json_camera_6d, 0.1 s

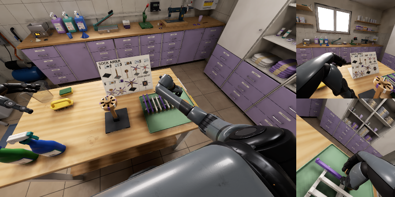R 206 -22 833, -1 63 78, 96 -21 18, 16, tips 17 31 124, 25 63 124, 6 63 125, -13 41 66. L -480 -1 432, 63 21 75, 27 84 -47, 96, tips 17 13 122, 29 -106 123, 6 -107 125, -18 -107 121. Base. Head -20 52. Camera 716, 0 -62 -78
{"right": {"position": [0.206, -0.022, 0.833], "rotation": [-0.278, -0.749, 0.602, 0.961, -0.212, 0.180], "gripper": 0.016, "thumb": [0.017, 0.031, 0.124], "index": [0.025, 0.063, 0.124], "middle": [0.006, 0.063, 0.125], "ring": [-0.013, 0.041, 0.066]}, "left": {"position": [-0.480, -0.001, 0.432], "rotation": [0.728, -0.499, -0.470, 0.274, 0.840, -0.468], "gripper": 0.096, "thumb": [0.017, 0.013, 0.122], "index": [0.029, -0.106, 0.123], "middle": [0.006, -0.107, 0.125], "ring": [-0.018, -0.107, 0.121]}, "base": [0.000, 0.000, 0.000], "head": [-0.350, 0.900]}

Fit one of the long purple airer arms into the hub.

{"right": {"position": [0.208, -0.019, 0.838], "rotation": [-0.279, -0.748, 0.602, 0.960, -0.213, 0.180], "gripper": 0.016, "thumb": [0.016, 0.031, 0.124], "index": [0.025, 0.063, 0.124], "middle": [0.006, 0.063, 0.125], "ring": [-0.013, 0.041, 0.066]}, "left": {"position": [-0.480, -0.001, 0.432], "rotation": [0.728, -0.499, -0.470, 0.274, 0.840, -0.468], "gripper": 0.096, "thumb": [0.017, 0.013, 0.122], "index": [0.029, -0.106, 0.124], "middle": [0.006, -0.107, 0.125], "ring": [-0.018, -0.107, 0.121]}, "base": [0.000, 0.000, 0.000], "head": [-0.349, 0.900]}
